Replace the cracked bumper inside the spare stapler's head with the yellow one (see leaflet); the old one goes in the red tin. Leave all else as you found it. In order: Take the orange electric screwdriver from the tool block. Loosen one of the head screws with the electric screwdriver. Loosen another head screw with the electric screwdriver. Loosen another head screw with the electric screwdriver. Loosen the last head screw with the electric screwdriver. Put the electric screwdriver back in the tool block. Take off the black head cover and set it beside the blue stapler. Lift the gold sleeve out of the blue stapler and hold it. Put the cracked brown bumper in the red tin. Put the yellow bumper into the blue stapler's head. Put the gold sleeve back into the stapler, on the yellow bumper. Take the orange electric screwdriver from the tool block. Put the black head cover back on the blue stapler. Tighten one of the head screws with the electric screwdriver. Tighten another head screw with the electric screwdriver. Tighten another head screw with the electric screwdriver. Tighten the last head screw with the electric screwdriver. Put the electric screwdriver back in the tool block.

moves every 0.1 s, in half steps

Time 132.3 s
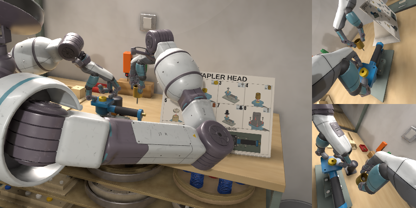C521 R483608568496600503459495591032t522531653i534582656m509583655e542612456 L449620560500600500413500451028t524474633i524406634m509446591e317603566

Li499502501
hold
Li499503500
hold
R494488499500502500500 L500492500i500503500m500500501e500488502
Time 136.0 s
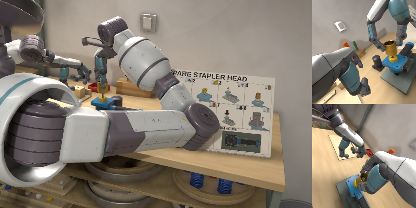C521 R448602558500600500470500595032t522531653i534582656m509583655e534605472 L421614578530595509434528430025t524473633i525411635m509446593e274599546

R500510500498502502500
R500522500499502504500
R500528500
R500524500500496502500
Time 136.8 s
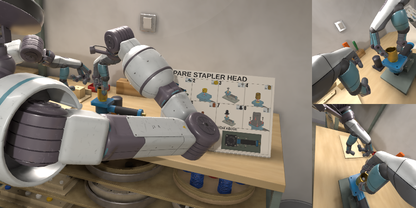C521 R448609558498600499451500587032t522531653i534582656m509583655e534611469 L421614578530595509434528430025t524473633i525411635m509446593e274599546

R500510500500494500500e505502493
R500508500500522502500
R500508500500536500500
R500508500500536500500
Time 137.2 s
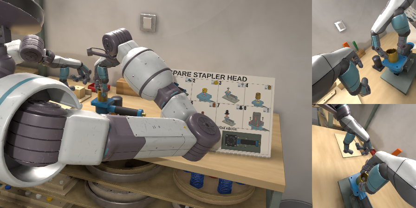C521 R448611558497600499465500594032t522531653i534582656m509583655e535611468 L421614578530595509434528430025t524473633i525411635m509446593e274599545

R498504500500522500500
hold
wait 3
Lt500500501i500498502
Lt500506510i500490512m499499514
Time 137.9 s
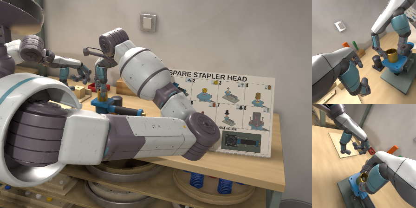C521 R448611558497600500471500596032t522531653i534582656m509583655e535611469 L421614578530595509434528430025t524473634i525410636m509446593e274599545

Lt501521518i501475518m498482541
Lt501532517i506467515m499455556
Lt500533508m501431544
Lt497520501i507489501m502447520
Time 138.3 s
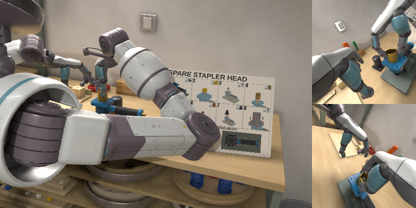C521 R448611558497600500471500596032t522531653i534582656m509583655e535611469 L421614578530595509434528430094t525505653i529376655m507404651e274599546

Li505494499m502466503
Lt497503499i503496499m501486499
hold
hold
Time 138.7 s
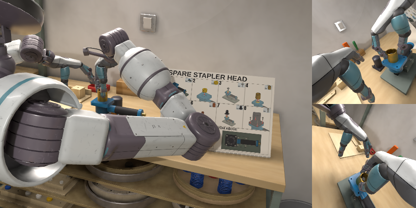C521 R447611558497600500471500596032t522531653i534582656m509583655e535611469 L421614578530595509434528430119t522513652i534370654m509370654e274599546

Rt501515497i498492498m500493498 L506488519498496502500t500493501i500504501m500503500
Rt500505499i499497499m500498499 L512474540498490502500t500490501i500508501m500507500
Rt500499500i500501500m500501500 L520460561497486505500t500487501i500510500m500510500e550494537
L525452575495482507500t500489501i500510500m500510501e566488546
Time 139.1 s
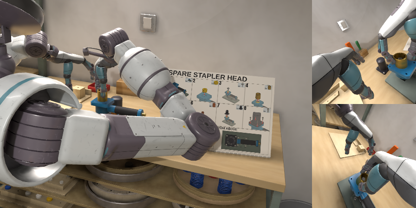C521 R447611558497600500471500596034t521529653i534582655m509584655e534611469 L423609586528595509438526426106t522504653i533379655m509377654e281599550

Ri500501500m500501500 L526444583494480509500t500489500i500509500m500510500
R502500500t500499500i500501500m500501500 L527442587496480509500t500489500i500510500m500511500
R502482500t500498500i500503500m500503500 L529440588496480509500t500489500i500511500m500511500
R500462502t500494500i500508500m500507500 L529440588496480509500t500494500i500511500m500511500
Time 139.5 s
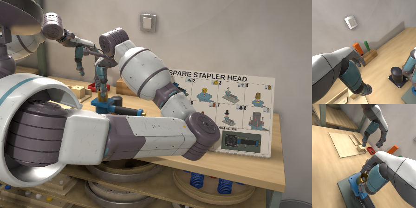C521 R448610558497600499471500596037t521528654i534584656m509586655e534611469 L428597604521598508448518416079t522490653i533391655m509390654e298596561

R505448513t500492500i500511499m500509500 L529440588496478509500t500496500i500505500m500511500e585460539
R512446530t500491500i500511499m500510500 L533446589498478509500t500497500i500505500m500505500
R524464561500500498500t500490499i500510499m500510499 L546456589498478509500t500497500i500504500m500504500
R533492585t500491500i500509500m500509500 L556468589496478509500i500502500
